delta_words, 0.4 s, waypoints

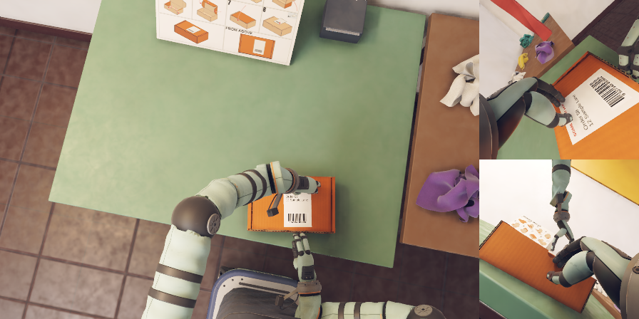R 152 1323 15, -19 61 77, 12 -76 63, 18, tips 13 24 104, 18 55 105, 4 54 105. L 169 1288 150, 0 100 -1, -100 0 -7, 24, tips 13 -21 105, 18 -57 105, 4 -58 105. Base. Camera 2160, 0 98 18, 100 0 0

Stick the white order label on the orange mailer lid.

R right 0 open 1t500501500i500500500m499501500 L left 1 down 9 near 32 tipaway 0t500500500i500500500m499500501 B500500500
